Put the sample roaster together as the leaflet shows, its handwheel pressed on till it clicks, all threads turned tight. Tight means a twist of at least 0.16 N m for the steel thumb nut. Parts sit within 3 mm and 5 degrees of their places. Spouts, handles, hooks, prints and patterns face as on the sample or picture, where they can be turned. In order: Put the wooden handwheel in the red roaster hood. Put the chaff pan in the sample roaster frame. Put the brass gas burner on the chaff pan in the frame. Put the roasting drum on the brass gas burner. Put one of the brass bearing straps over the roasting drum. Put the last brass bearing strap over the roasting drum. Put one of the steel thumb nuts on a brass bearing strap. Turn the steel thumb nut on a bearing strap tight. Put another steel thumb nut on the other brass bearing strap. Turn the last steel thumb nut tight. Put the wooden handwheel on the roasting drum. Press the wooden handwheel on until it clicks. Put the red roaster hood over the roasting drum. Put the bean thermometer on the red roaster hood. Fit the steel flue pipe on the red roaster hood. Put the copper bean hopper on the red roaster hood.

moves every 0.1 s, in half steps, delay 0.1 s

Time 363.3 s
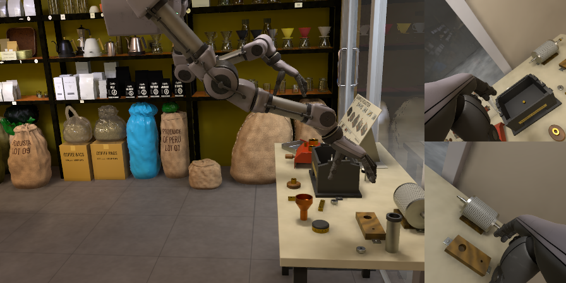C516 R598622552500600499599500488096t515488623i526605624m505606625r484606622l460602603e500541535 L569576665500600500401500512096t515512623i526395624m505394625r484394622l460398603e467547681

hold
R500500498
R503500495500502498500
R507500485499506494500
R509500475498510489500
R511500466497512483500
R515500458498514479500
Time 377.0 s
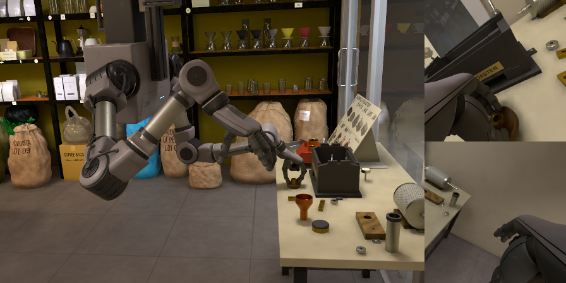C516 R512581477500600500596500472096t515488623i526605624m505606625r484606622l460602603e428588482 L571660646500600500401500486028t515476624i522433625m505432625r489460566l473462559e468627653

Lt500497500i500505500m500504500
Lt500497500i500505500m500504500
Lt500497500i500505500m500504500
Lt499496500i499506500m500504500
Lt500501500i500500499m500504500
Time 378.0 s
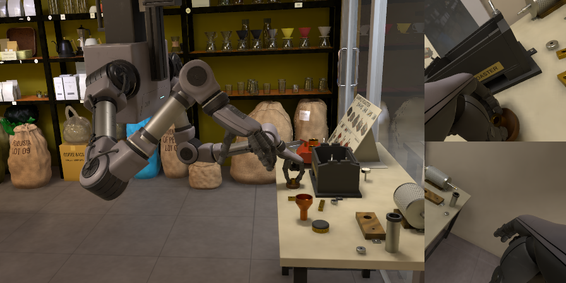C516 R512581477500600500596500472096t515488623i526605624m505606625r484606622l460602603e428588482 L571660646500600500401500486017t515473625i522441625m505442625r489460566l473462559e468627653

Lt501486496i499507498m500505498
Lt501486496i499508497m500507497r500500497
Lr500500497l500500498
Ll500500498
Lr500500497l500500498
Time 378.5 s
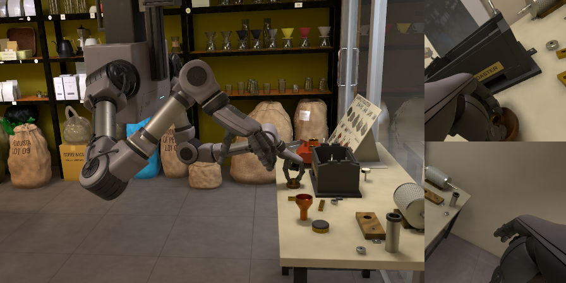C516 R512581477500600500596500472096t515488623i526605624m505606625r484606622l460602603e428588482 L571660646500600500401500486014t515471624i521441625m505442625r489460561l473462556e468627653

Ll500499498
L500490500
L500474500m500506497r500499498l500499498
L502460504
L502452510500498500500t502485496r500499498l500499498
L500466540500484500500t502483495i499509497m500507497r500499498
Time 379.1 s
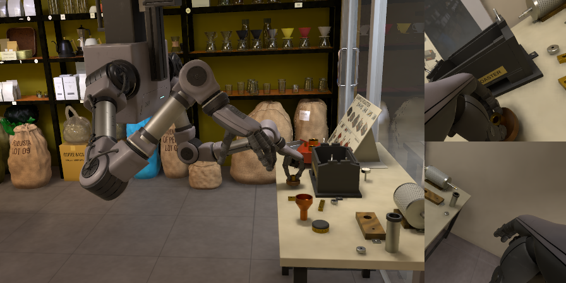C516 R512581477500600500596500472096t515488623i526605624m505606625r484606622l460602603e428588482 L571655647500600500401501486014t515471624i521441625m505442625r488459558l473461553e469627653

L501488578500466502500t502481494i499510497m500508497r500499499l500499499
L499502602500452502500t503480493i499511496m500509496r500498499l500499499
L499504604500446500500
L499506604500442500500
L501506602502442500500
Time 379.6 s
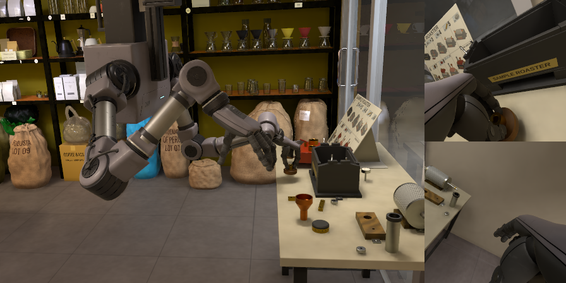C516 R512581478500600500596500472096t515488623i526605624m505606625r484606622l460602603e428588482 L571651667500600500411500454013t515470624i521441625m505442625r488457556l472460551e471626666

L501504602502442500500
L501502602502442500500
L500508600502446500500
L500516590500452500500
L501522570500466500500
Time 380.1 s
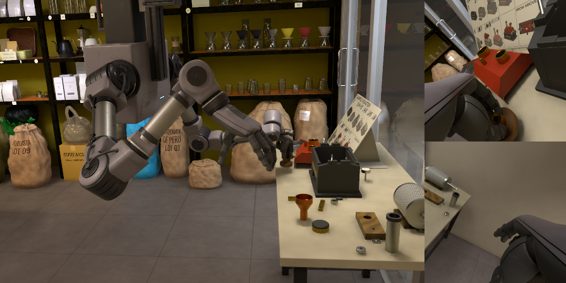C516 R512581477500600500596500472096t515488623i526605624m505606625r484606622l460602603e428588482 L571653695500600500447500415013t515470624i521441625m505442625r488457556l472460551e478622682

L500524548502482500500
L499518524502494500500
hold
hold
hold
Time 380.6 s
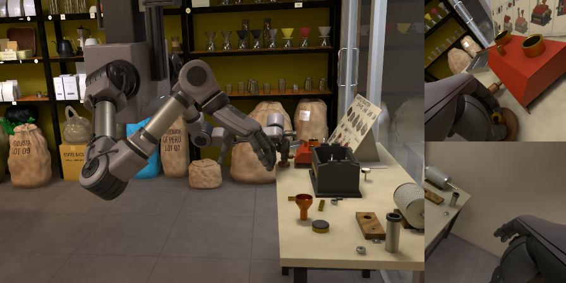C516 R512581477500600500596500472096t515488623i526605624m505606625r484606622l460602603e428588482 L571658706500600501463500407013t515470624i521441625m505442625r488457556l472460551e480619687

hold
hold
L502500498
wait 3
L500502500
L500506500t501481494
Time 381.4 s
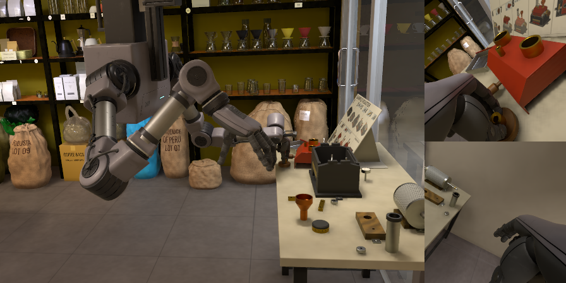C516 R512581477500600500596500472096t515488623i526605624m505606625r484606622l460602603e428588482 L571658706500600501462501407013t515470624i521441625m505442625r488457556l472460551e480619687

L500508500
L500510500
L500508500
L500504500
hold
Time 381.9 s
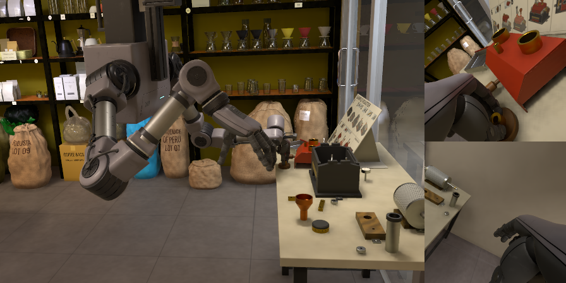C516 R512581477500600500596500472096t515488623i526605624m505606625r484606622l460602603e428588482 L571660706500600501462501407013t514470624i521442625m505442625r488457556l472460551e480620686

hold
Lt502489497i500506498m500505498
Lt500499500i500501500m500501500
Lt500501500i500499500m500499500
R500500500
Lt500500499i500499500m500499500
Lt500501500i500499500m500499500
Lt500504500i500495500m500495500
Lt501508501i501488500m500488500r500502504l500502504
Lt501513500i502483499m500486500r500503506l501503505
Lt501513500i502484499r500502507l501502506
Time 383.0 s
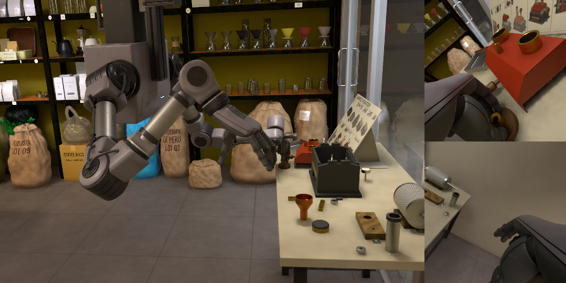C516 R512581478500600500596500472096t515488623i526605624m505606625r484606622l460602603e428588482 L571660706500600501462501407024t514475624i522436625m505436625r488457556l472460551e480620686

Lt501511500i501494500r500501506l500501505
Lt500501500i500501501m500499500
Lt500495500r500500503l500500502
L500498500t500493500i500503500
L500498500r500500501l500500501
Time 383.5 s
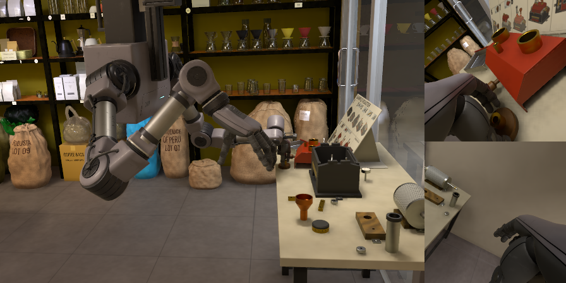C516 R512581478500600500596500472096t515488623i526605624m505606625r484606622l460602603e428588482 L571660706500600501462501407045t515485624i523424625m505426625r489460565l473463559e480620686

Li500501500
L500498500
hold
hold
hold
L500482500
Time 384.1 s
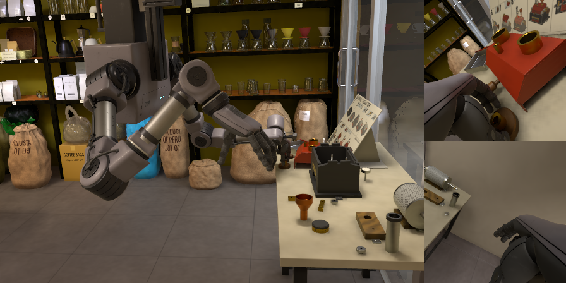C516 R512581478500600500596500472096t515488623i526605624m505606625r484606622l460602603e428588482 L571660706500600501462501407040t515481624i523426625m505426625r489460566l473463560e480620686

L500462502
L504450510500502500500
L505450520500506500500
L512470553500518500500
L520492585500530500500
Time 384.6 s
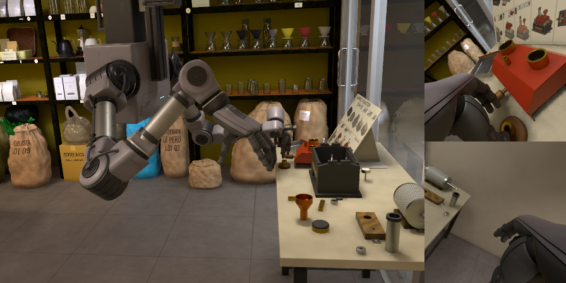C516 R512581477500600500596500472096t515488623i526605624m505606625r484606622l460602603e428588482 L572650708500600501460501408040t515481624i523426625m505426625r489460566l473463560e481618691

L524502601500536500500
L525502603498536500500
L524504601498536500500
L525504603500536498500
L523504603500536498500
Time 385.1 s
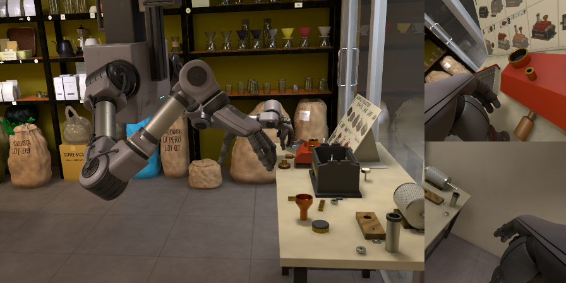C516 R512581478500600500596500472096t515488623i526605624m505606625r484606622l460602603e428588482 L578650733499600500434500425040t515481624i523426625m505426625r489460566l473463560e479605714

L524502601500536498500
L524502597500534498500
L522504591500530498500
L517504573500524498500
L512502549502516500500
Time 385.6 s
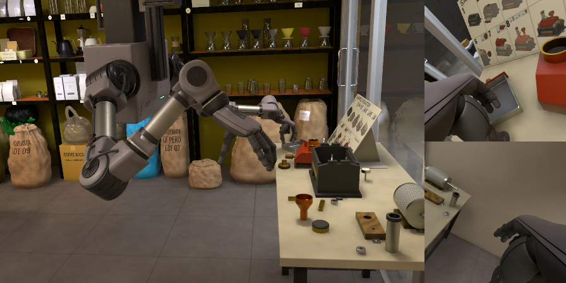C516 R512581478500600500596500472096t515488623i526605624m505606625r484606622l460602603e428588482 L584651760500600499413500450040t515481624i523426625m505426625r489460566l473463560e486593721

L507504524502510500500
hold
hold
hold
L500518500t500499500i500502500m500501500
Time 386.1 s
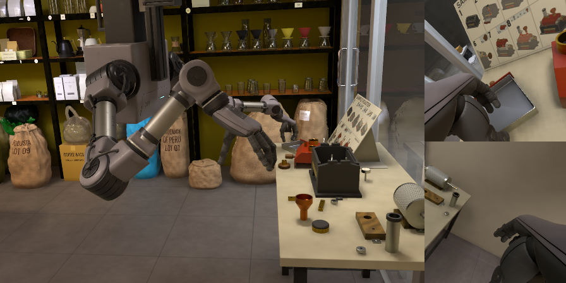C516 R512581477500600500596500472096t515488623i526605624m505606625r484606622l460602603e428588482 L586651766500600500410500457040t515481624i523426625m505426625r489460566l473463560e492590719

L498538498t500496500i500505500m500505500
L498546498
L500544500t500496500i500505500m500505500
L502534502t500496500i500505500m500505500
L500526500
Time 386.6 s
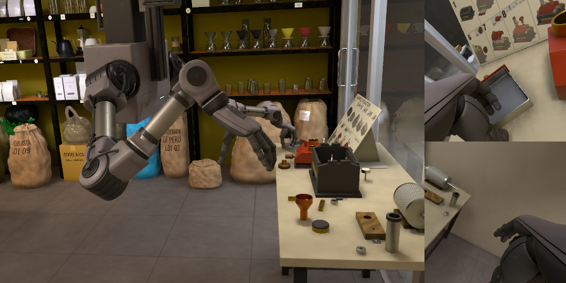C516 R512581477500600500596500472096t515488623i526605624m505606625r484606622l460602603e428588482 L586660766500600500410500457031t515477624i522431625m505431625r489460566l473463560e496592714

L500514500t500496500
Lt500499500
Lt500492498i500504499m500504499r500500498l500500499
Lt501485496i499507498m500508497r500500497l500500497
Lt501481494i499510497m500510496r500500497
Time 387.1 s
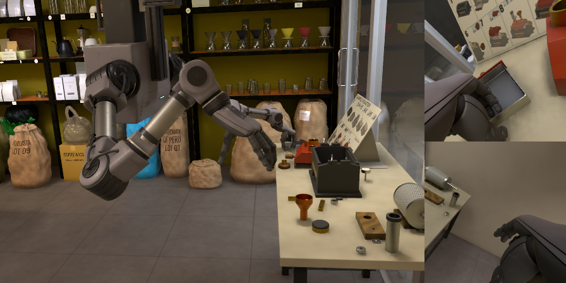C516 R512581478500600500596500472096t515488623i526605624m505606625r484606622l460602603e428588482 L586663766500600500410500457022t515472624i522436625m505435625r489460566l473463559e500592712

Lt503473489i499515495m500513494r500500497l500500497
Lt499511504i500495502m500496503r500500503l500500502
L500500500t500503502i500498501m500499502r500500503
Lt502487494i499507497m500507497r500500501l500499500
Lt505464480i498520492m500519490r500500497l500500497
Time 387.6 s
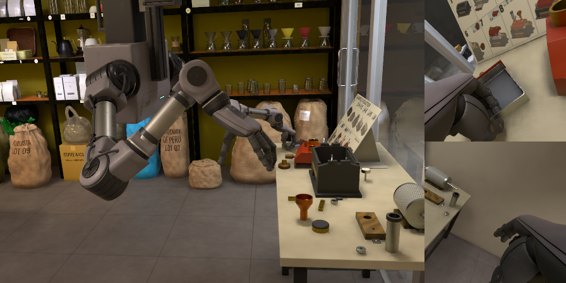C516 R512581478500600500596500472096t515488623i526605624m505606625r484606622l460602603e428588482 L586663766500600500410500457007t516463623i522440624m505441624r489460565l473463558e500592712

hold
Li499517493r500500497l500500498
Lt505470482i499518492m500516492r500500497l500500498
Lt505469481i498519491l500500498
Lm500517491r500499497l500499498
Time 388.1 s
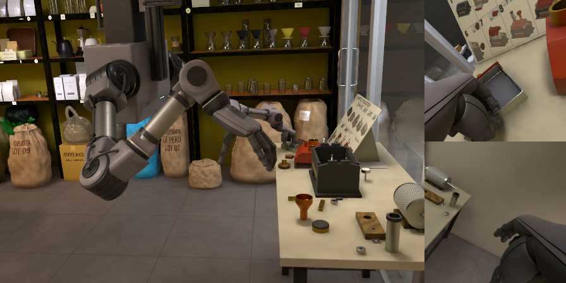C516 R512581478500600500596500472096t515488623i526605624m505606625r484606622l460602603e428588482 L586663766500600500410500457000t516456621i521444624m505445623r489460561l473462555e500592712

hold
hold
L498488500t505468481m500516491r500499498l500499498
L500474500
L500458502
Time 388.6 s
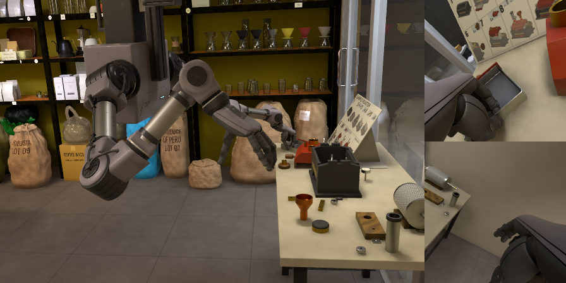C516 R512581477500600500596500472096t515488623i526605624m505606625r484606622l460602603e428588482 L586662766500600500410500457000t516457621i521445624m505446623r488458558l473461552e498592712

L500446500
L498436494
L497432488t504470482i498521490m500517490r500499499l500499500
L497442486
L497458488t504472483i498523489m500518489
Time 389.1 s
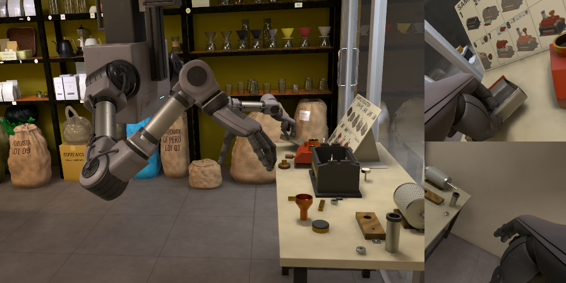C516 R512581478500600500596500472096t515488623i526605624m505606625r484606622l460602603e428588482 L585648765500600500410500457000t516454620i521443625m505445624r488458556l472460551e488590722

L498478492
hold
hold
hold
L500498502
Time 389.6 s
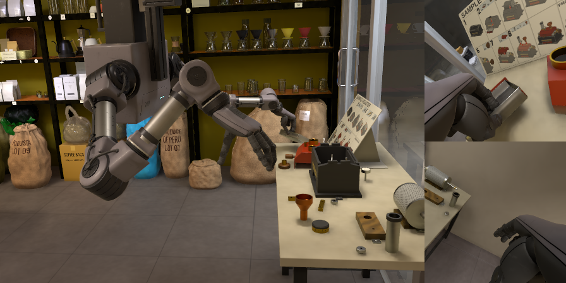C516 R512581477500600500596500472096t515488623i526605624m505606625r484606622l460602603e428588482 L585642763500600500410500457000t516454620i521443625m505445624r488457556l472460551e485588726

hold
L502488502t504473484i498523488m500519488
L504468502500498498500
L506444498
L508426492502498496500
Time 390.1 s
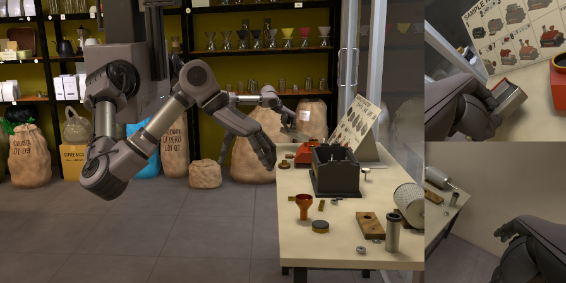C516 R512581477500600500596500472096t515488623i526605624m505606625r484606622l460602603e428588482 L585638763500600500410500456000t516454620i521443625m505445624r488457556l472460551e485586727

L511420480502496496500
L514422461502492496500
L515430443502490494500
L513442431502488494500
L508454420502484496500t503474485i498524488
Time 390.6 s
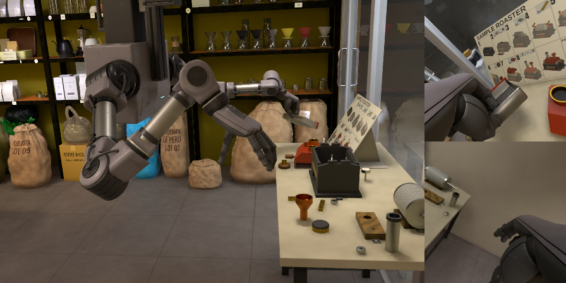C516 R512581478500600500596500472096t515488623i526605624m505606625r484606622l460602603e428588482 L588618753505600502413505451000t516454620i521443625m505445624r488457556l472460551e483578733

L500470414502480496500
L492484408502476496500
L484494401502472498500
L480500401502472498500
L478504403502472498500
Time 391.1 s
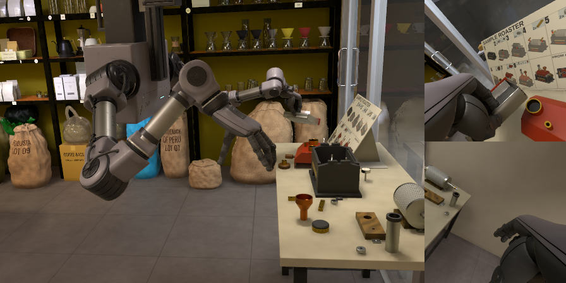C516 R512581478500600500596500472096t515488623i526605624m505606625r484606622l460602603e429589482 L587612729507600506426509433000t516454620i521443625m505445624r488457556l472460551e487591723

L472506405502472500500
L468508402502470500500
L464512404500472502500
L462514406500472502500
L466516408500474502500
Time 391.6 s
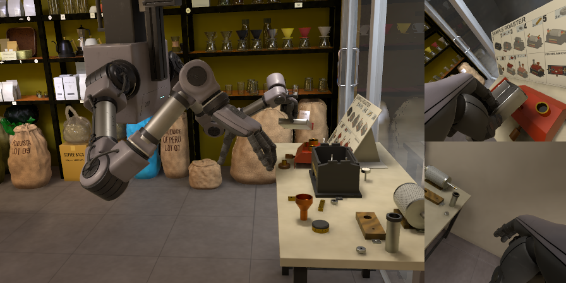C516 R512581477500600500596500472096t515488623i526605624m505606625r484606622l460602603e429589482 L578613703507599508447511416000t516454620i521443625m505445624r488457556l472460551e493610694

L472522409500478504500t503474486m500519487
L476528407498482504500
L478534405498486502500
L482538409498488502500
L488542413496490504500
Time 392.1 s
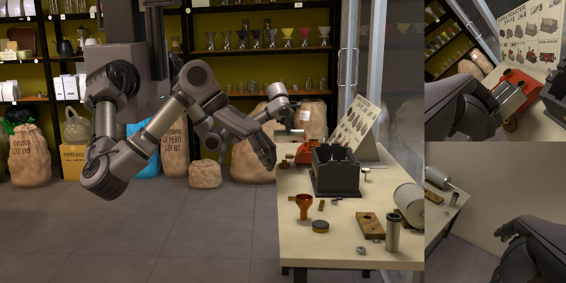C516 R512581477500600500596500472096t515488623i526605624m505606625r484606622l460602603e429589482 L571620678504600508464509407000t516455621i521443625m505445624r488457556l472460551e492618662

L492548416494494504500
L494554418494496502500
L495558426494496502500
L497556434494498502500
L501548444494500502500
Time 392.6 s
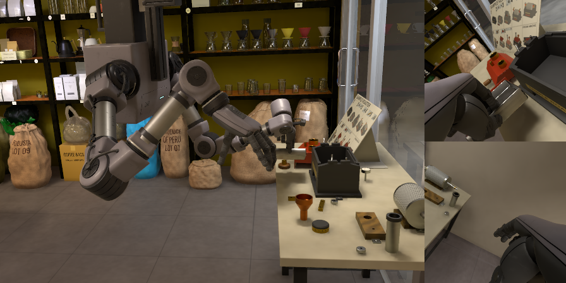C516 R512581477500600500596500472096t515488623i526605624m505606625r484606622l460602603e429589482 L569634656501600503469503405000t516455621i521443625m505445624r488457556l472460551e486619642

L500536460496500502500
L501522476
hold
hold
Lt503475486i498524487m500520487
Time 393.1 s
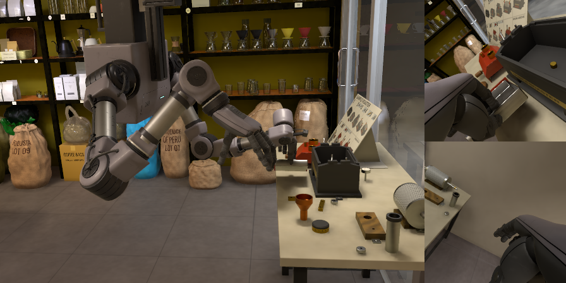C516 R512581477500600500596500472096t515488623i526605624m505606625r484606622l460602603e428588482 L568641648500600500469500405000t516455621i521443625m505445624r488457556l472460551e484618636

L500498500
L500508500
L500522500
L500532500500500500500
L500534500
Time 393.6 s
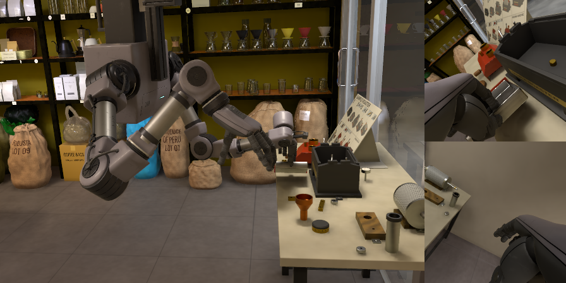C516 R512581478500600500596500472096t515488623i526605624m505606625r484606622l460602603e428588482 L568645648500600500469500405000t516455621i521443625m505445624r488457556l472460551e483618636

L500536500
L500536500
L500536500
L500536500
L500534500
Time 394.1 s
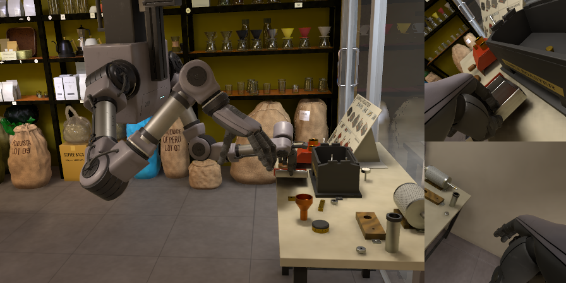C516 R512581478500600500596500472096t515488623i526605624m505606625r484606622l460602603e428588482 L569655648500600500469500405000t516456621i521444624m505446624r488457556l472460551e481620638

L498534500
L498532500
L500526500
L500516500t502472484m500517488
L500506500
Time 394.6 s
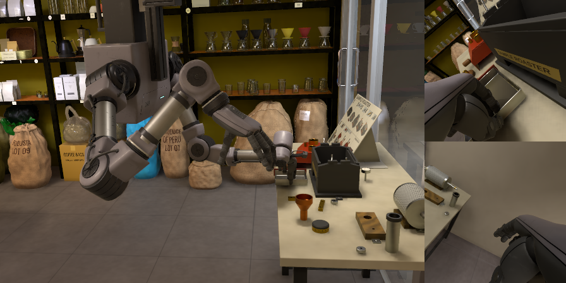C516 R512581478500600500596500472096t515488623i526605624m505606625r484606622l460602603e428588482 L568663648500600500469500405000t516457622i521445624m505447623r488457556l472460551e480620639

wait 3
Lt501484493i499511495m500508495
Lt500499500i500501500m500501500
Lt500501500i500499500m500499500
hold
Lt500500499i500500499m500500499
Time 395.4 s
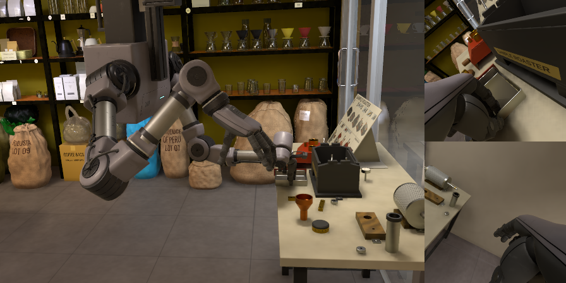C516 R512581478500600500596500472096t515488623i526605624m505606625r484606622l460602603e428588482 L568663648500600500469500405000t516459623i521443624m505446624r488457556l472460551e480620639

Lt500500499i500499500m500499500
Lt500505500i500495500m500495500
Lt499508501i501493501m500492501r500502505l500501504
Lt499509502r500501505l501502505
Lt499505502r500501505l501502506
Li500500501m500498501r500501505l500501504
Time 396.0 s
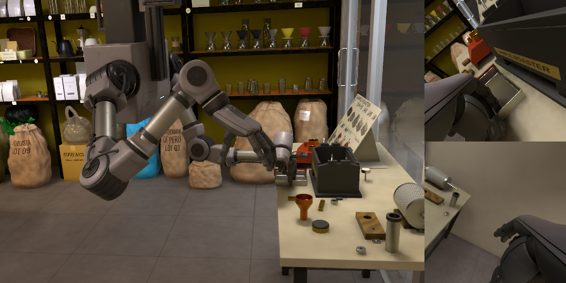C516 R512581478500600500596500472096t515488623i526605624m505606625r484606622l460602603e428588482 L568663648500600500469500405014t516467623i522437625m505439624r488458559l473461554e480620639

Lt500501501r500501505l500501503
Li500501500r500501504
Ll500500501
hold
L500488500
